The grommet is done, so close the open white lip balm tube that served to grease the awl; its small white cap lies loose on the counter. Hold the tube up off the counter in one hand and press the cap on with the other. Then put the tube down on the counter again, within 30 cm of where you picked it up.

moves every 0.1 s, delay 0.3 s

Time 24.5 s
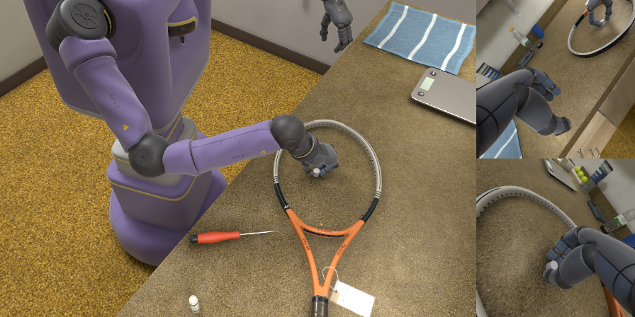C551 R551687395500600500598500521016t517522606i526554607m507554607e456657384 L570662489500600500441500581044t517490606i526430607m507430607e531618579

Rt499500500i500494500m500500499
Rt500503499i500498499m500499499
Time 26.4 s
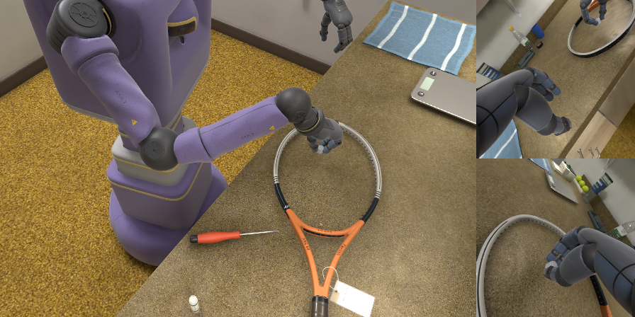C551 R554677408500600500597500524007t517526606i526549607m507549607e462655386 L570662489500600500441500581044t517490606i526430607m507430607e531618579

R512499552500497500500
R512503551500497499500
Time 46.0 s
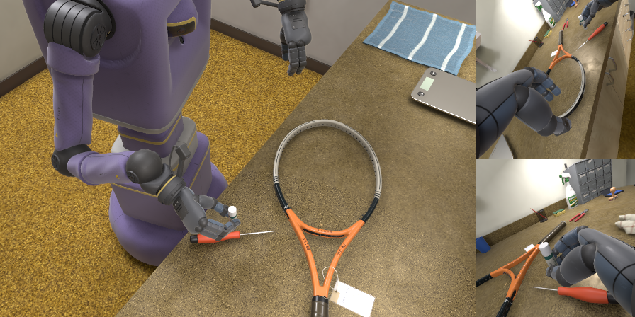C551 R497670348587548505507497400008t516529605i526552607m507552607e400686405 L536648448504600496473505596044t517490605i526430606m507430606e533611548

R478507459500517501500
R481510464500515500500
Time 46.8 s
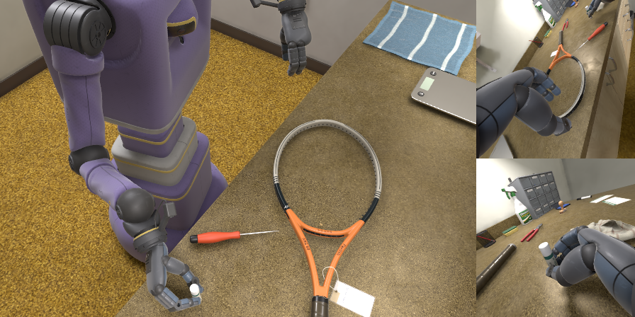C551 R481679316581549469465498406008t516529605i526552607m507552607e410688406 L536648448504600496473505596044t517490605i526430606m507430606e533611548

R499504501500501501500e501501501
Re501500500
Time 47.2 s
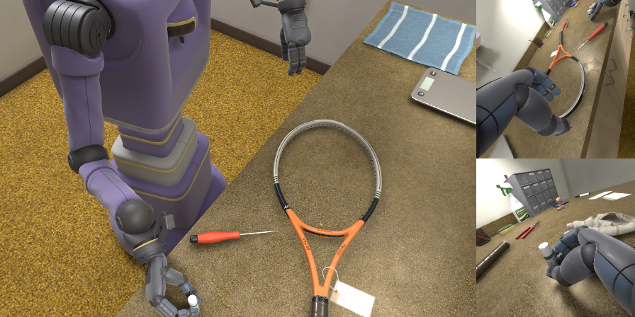C551 R480685314581549468465497406008t515529605i526552607m507552607e409688407 L536648448504600496473505596044t517490605i526430606m507430606e533611548

hold
Rt502526488i500481490m500490495
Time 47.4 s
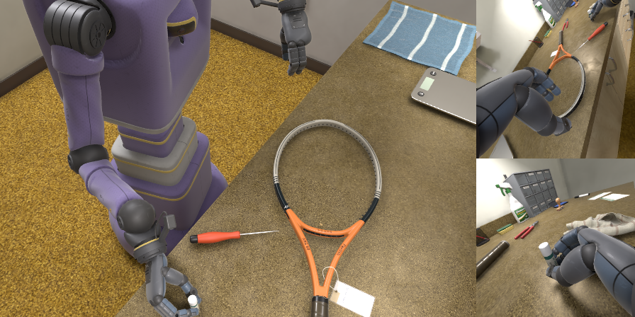C551 R480685314580550468464497407008t515529605i526552607m507552607e409688407 L536648448504600496473505596044t517490605i526430606m507430606e533611548

Rt500509497i500493497m500496498
Rt500499500i500501500m500501500
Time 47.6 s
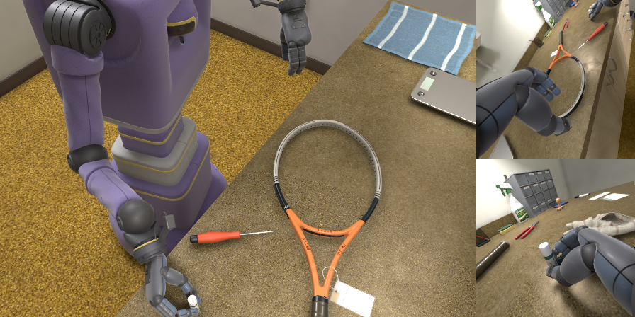C551 R480685314581549468465497407008t515529605i526552607m507552607e409688407 L536648448504600496473505596044t517490605i526430606m507430606e533611548

Rt500497500i500503500m500503500
R500499502t500496500i500505500m500505500
R500499502t500493500i500508500m500508500
Rt501494500i500505500m500506500
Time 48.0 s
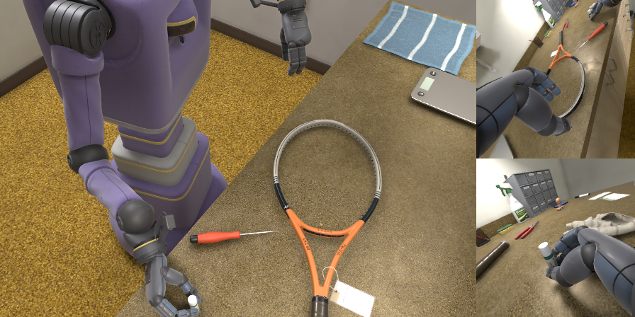C551 R480685314581550468465497407010t516527605i526553607m507553607e409688407 L536648448504600496473505596044t517490605i526430606m507430606e533611548

Rm500503500
R498497501t501495500i500504499m500504499
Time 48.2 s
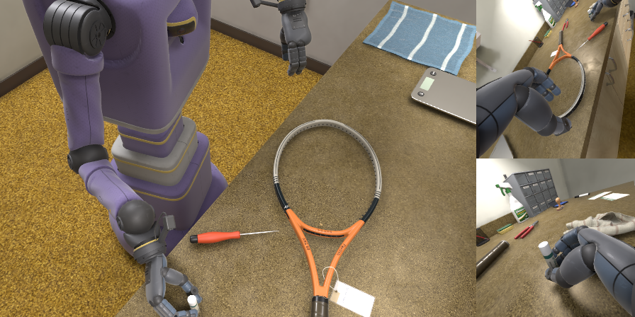C551 R480685314581550468465497407014t516525605i526555607m507555607e409688407 L536648448504600496473505596044t517490605i526430606m507430606e533611548

R494494503t500487501i500513500m500513500
R489490505i500512500m500512500
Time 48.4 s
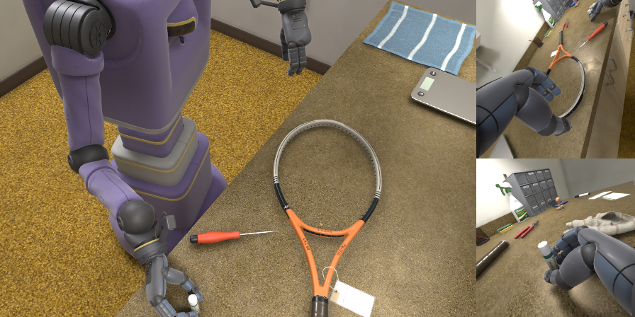C551 R480685314581550468465497407023t516521605i526560607m507560607e409688407 L536648448504600496473505596044t517490605i526430606m507430606e533611548

R483484508t500491500
R479478509
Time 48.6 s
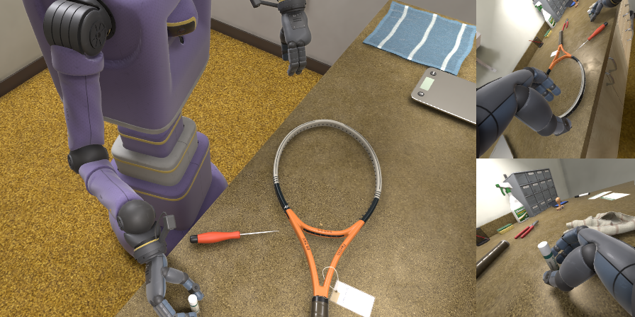C551 R480685314581550468465497407026t516519605i526561607m507561607e408688407 L536648448504600496473505596044t517490605i526430606m507430606e533611548

R477472510
R477468510
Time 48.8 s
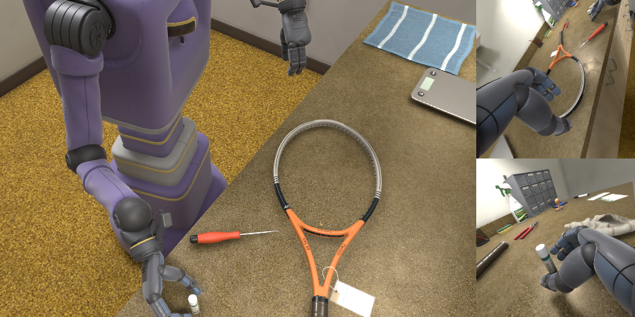C551 R479684314581550468465497407039t516513606i526568607m507568607e407688407 L536648448504600496473505596044t517490605i526430606m507430606e533611548

R481469508
R486474506e489494492
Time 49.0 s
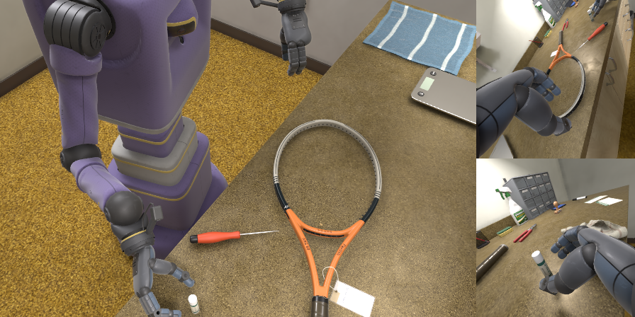C551 R474679316581550468465497407049t516508606i526573607m507573607e403688408 L536648448504600496473505596044t517490605i526430606m507430606e533611548

R493485504
R498494502
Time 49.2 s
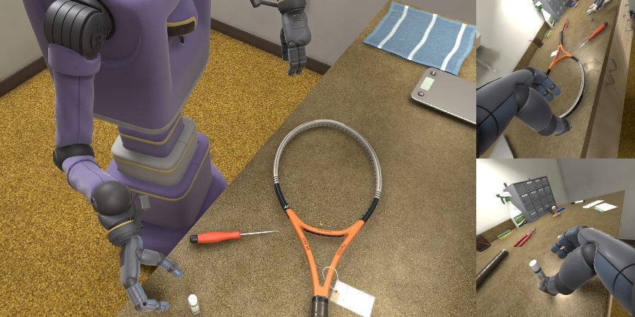C551 R469673318581550468465497407050t516507606i526573607m507573607e399687407 L536648448504600496473505596044t517490605i526430606m507430606e533611548

hold
hold
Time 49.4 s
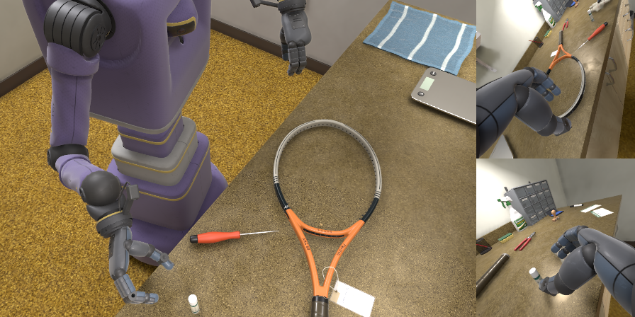C551 R466667320581550468465497406050t516507606i526573607m507573607e396685406 L536648448504600496473505596044t517490605i526430606m507430606e533611548

hold
hold
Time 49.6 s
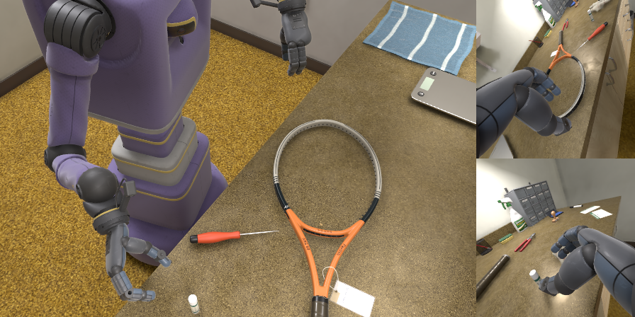C551 R465666320581550468465497406050t516507606i526573607m507573607e396685405 L536648448504600496473505596044t517490605i526430606m507430606e533611548

hold
hold
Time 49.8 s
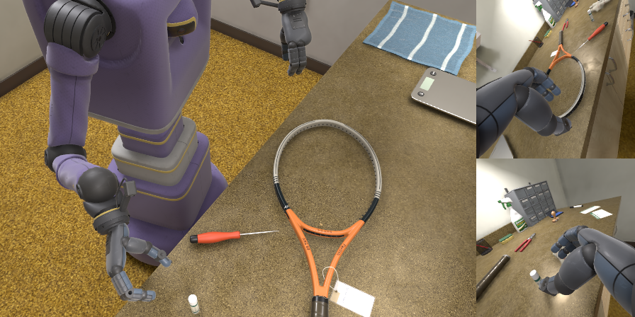C551 R465666320581550468465497406050t516507606i526573607m507573607e396685405 L536648448504600496473505596044t517490605i526430606m507430606e533611548

hold
hold
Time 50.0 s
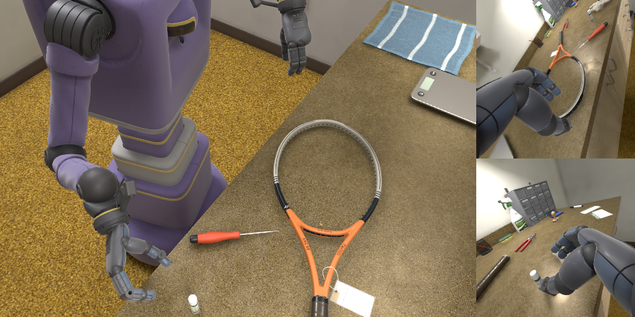C551 R465666320581550468465497406050t516507606i526573607m507573607e396685405 L536648448504600496473505596044t517490605i526430606m507430606e533611548

hold
hold
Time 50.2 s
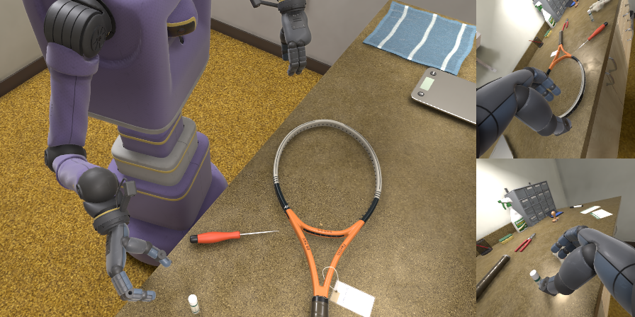C551 R465666320581550468465497406050t516507606i526573607m507573607e396685405 L536648448504600496473505596044t517490605i526430606m507430606e533611548

R499498502
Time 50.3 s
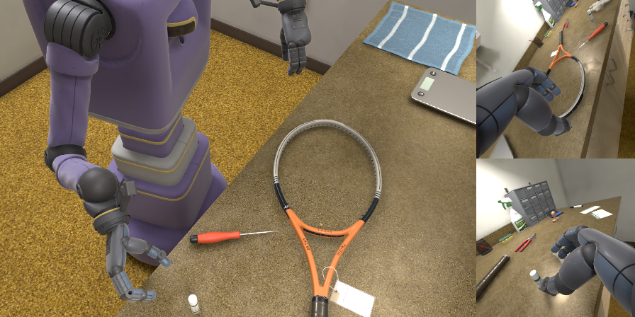C551 R465666320581550468465497406050t516507606i526573607m507573607e396685405 L536648448504600496473505596044t517490605i526430606m507430606e533611548

done
